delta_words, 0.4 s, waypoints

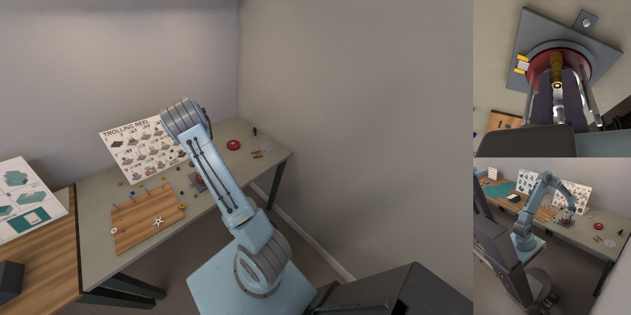R -168 636 597, 0 100 0, 96 0 -29, 10. Base. Camera 1512, 0 70 71, 100 0 0

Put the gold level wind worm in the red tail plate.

R open 15
